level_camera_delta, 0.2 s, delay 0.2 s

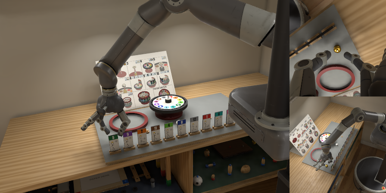R -177 579 983, -3 100 1, -96 -4 29, 37, tips 0 -32 176, 30 126 156, 0 28 178, -30 122 159. Base. Camera 1414, -3 40 92, 100 7 0

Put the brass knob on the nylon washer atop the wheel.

R500509500500502500502t500500500i500499501m500502500r500503497 B500500500
